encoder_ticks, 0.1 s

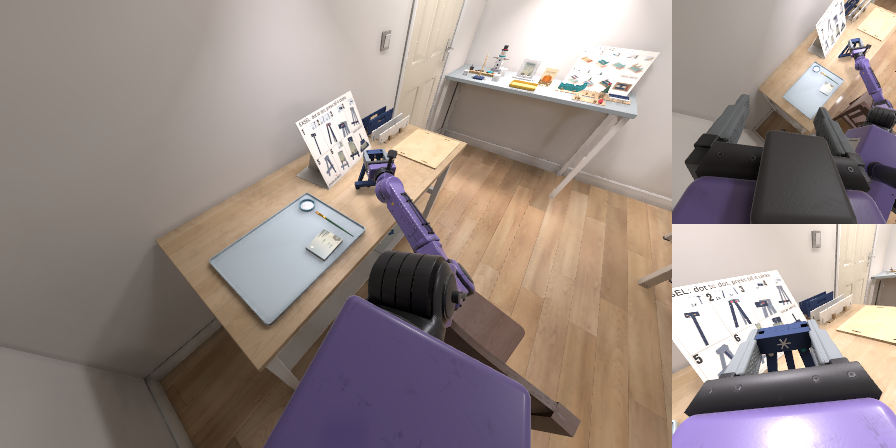R joints 152 145 52 92 -27 16 61, 355 -822 177, 62 -79 4, -79 -62 0, 63. L joints 165 -11 -24 15 121 -139 14, 400 40 789, 44 -61 -65, -89 -39 -23, 94. Torso joints 736. Base. Head -60 48. Camera 90 -69 650, 33 -57 -75, -86 -50 0
3777,3700,2642,3097,1736,2228,2747,63,3927,1928,1771,2223,3430,467,2202,94,736,0,0,2048,1367,2598

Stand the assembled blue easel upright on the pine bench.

3655,3687,2658,3174,1766,2302,2778,53,3926,1928,1772,2221,3430,466,2205,94,736,0,0,2048,1368,2598
